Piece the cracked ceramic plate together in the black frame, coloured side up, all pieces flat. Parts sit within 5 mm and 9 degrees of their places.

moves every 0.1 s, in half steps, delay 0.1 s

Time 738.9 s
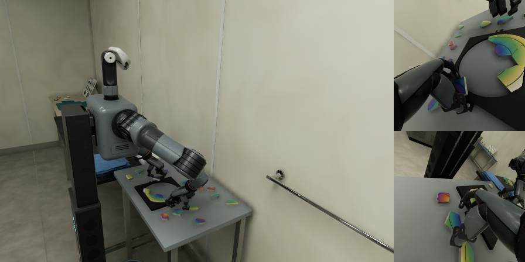C521 R485711525500600500408500538031t517514609i527579610m506544575r487540567e500608451 L451706590501600499400501503023t517481608i526427609m506456569r487459562e354634640

L567500381500472500500t501489497i499511496m500500499r500500499e578610391
L558502395500474500500e573582397
L546504416500480500500t502488497i499512495m500500499r500500498
L529506445500488500500
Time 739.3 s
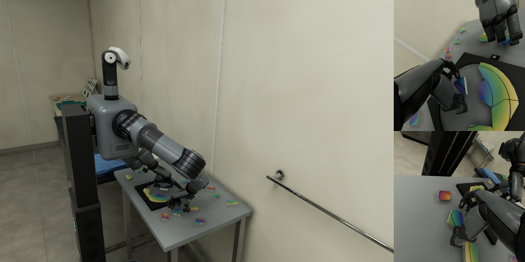C521 R485712525500600500409500541031t517514609i527579610m506544575r487540567e499608451 L464707566501600500402501482023t516481608i526427609m506456568r487459561e369657618

L513508473500494500500t502486496i499513494m500500498
L504506491
Lt502485496i499514494r500499499
L500500500498500499500
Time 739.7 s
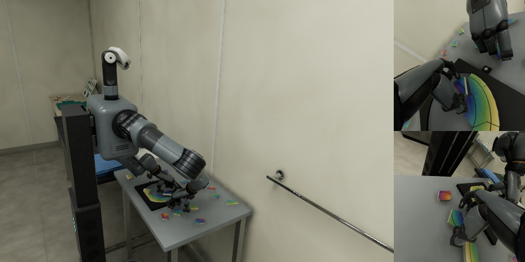C521 R485712525500600500409500541031t517514609i527579610m506544575r487540567e499608451 L468708558500600500403500476023t516481608i526427609m506456567r487459559e374661610

Lt502484495i499516493m500499499
hold
Lt503482495i499517493r500500499
hold
